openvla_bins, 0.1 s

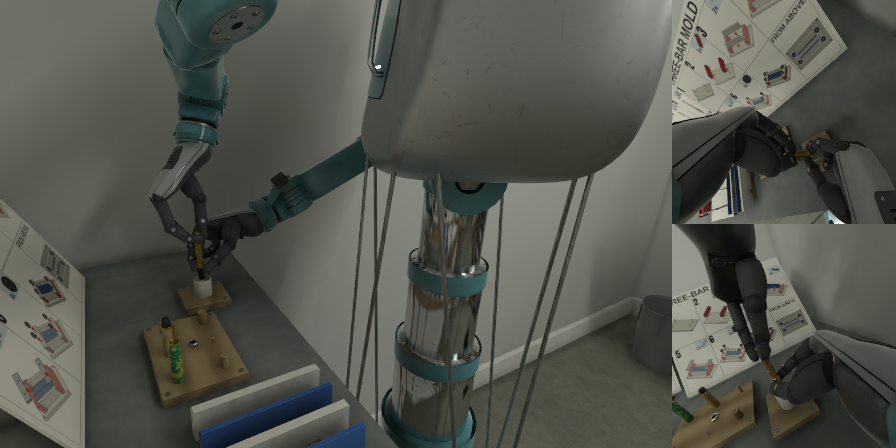R -219 68 677, -14 72 -68, -99 -8 12, 0, tips 15 35 124, 16 56 125, 7 45 62. L -218 15 653, 32 89 33, 64 -46 62, 0, tips 16 -40 124, 24 -55 125, 7 -52 125. Base. Camera 1157, 3 -94 -33

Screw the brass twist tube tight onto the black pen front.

128 128 128 128 128 128 0 128 128 128 128 128 128 128 128 128 128 128 129 127 166 142 0 128 128 128 128 128 128 128 128 128 128 128 128
